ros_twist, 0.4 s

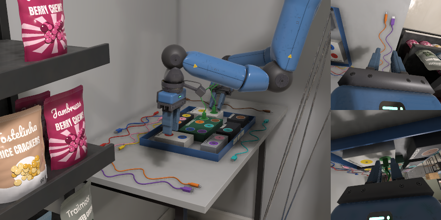R 472 -206 865, 5 66 -75, -100 8 0, 28. L 428 406 989, 5 2 -100, 9 100 3, 32. Base. Camera -52 1526 1468, 38 -86 -33, -92 -40 -1

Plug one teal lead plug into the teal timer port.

right_twist: {linear: {x: -0.002, y: -0.068, z: 0.076}, angular: {x: -0.02, y: 0.01, z: -0.02}}
right_gripper: {position: 0.028}
left_twist: {linear: {x: -0.040, y: -0.104, z: -0.032}, angular: {x: 0.19, y: 0.22, z: -0.47}}
left_gripper: {position: 0.035}
cmd_vel: {linear: {x: 0.000, y: 0.000}, angular: {z: 0.000}}
